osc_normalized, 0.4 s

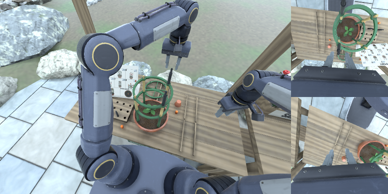R 391 -259 402, 0 0 -100, -43 90 0, 38. L 513 23 524, 0 0 -100, 0 100 0, 36. Base. Camera 43 19 900, 56 16 -81, 28 -96 0

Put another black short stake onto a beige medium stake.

[0.000, 0.000, 0.000, 0.000, 0.000, 0.000, 0.31, -0.155, 0.426, -0.013, 0.000, 0.000, 0.000, 0.35, 0.000, 0.000, 0.000]
